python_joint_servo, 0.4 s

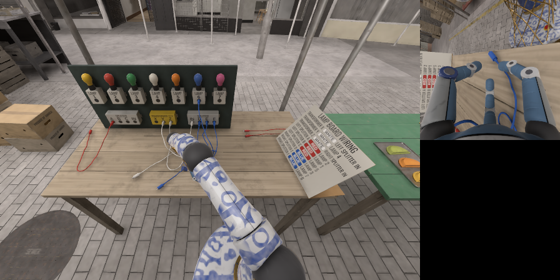R joints -35 73 -6 55 -13 106 -19, 448 162 68, -51 -66 -55, 34 44 -83, 36, tips 0 -26 147, 22 13 147, -23 13 147. Torso joints 568. Base. Head 0 46. Camera 21 151 774, 70 0 -72, 0 -100 0
arm.servo_j([-0.615, 1.270, -0.107, 0.956, -0.222, 1.850, -0.334])
arm.gripper.move(0.036)
arm.move_thumb(0.000, -0.026, 0.147)
arm.move_index(0.022, 0.013, 0.147)
arm.move_middle(-0.023, 0.013, 0.147)
torso.move(0.568)
base.move(0.000, 0.000, 0.000)
head.move(0.001, 0.799)

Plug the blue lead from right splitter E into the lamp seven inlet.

arm.servo_j([-0.597, 1.219, -0.109, 1.124, -0.212, 1.737, -0.307])
arm.move_thumb(0.000, -0.027, 0.147)
arm.move_middle(-0.022, 0.013, 0.147)
